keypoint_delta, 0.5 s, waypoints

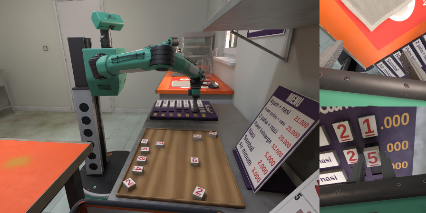R 218 364 1066, 0 100 0, -11 0 -99, 27. L 108 170 1491, 0 100 -1, 58 0 -81, 110. Base. Camera 424, -1 32 95, 100 2 0

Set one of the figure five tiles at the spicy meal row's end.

R500500498497500473503500527 L500500500 B500501500
